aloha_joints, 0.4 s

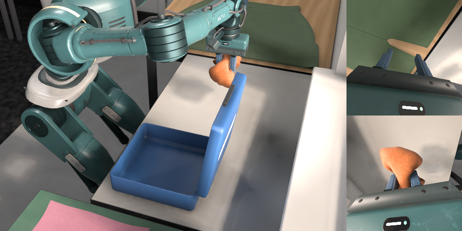R joints 107 14 -101 95 105 -82 170, 427 0 106, 1 0 -100, -100 4 -1, 26. L joints 93 75 -78 103 95 -104 35, 414 396 142, 0 -1 -100, 9 -100 1, 60. Torso joints 250. Base. Camera 601 -1065 785, -24 75 -62, 96 29 -1
[1.626, 1.303, -1.365, 1.802, 1.659, -1.813, 0.606, 0.55, 1.863, 0.252, -1.765, 1.655, 1.839, -1.431, 2.969, 0.23, 0.250, 0.000, 0.000, 0.000]

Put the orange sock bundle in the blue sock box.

[1.626, 1.303, -1.365, 1.802, 1.658, -1.814, 0.607, 0.55, 1.917, 0.563, -1.799, 1.952, 1.825, -1.439, 2.950, 0.23, 0.250, 0.000, 0.000, 0.000]
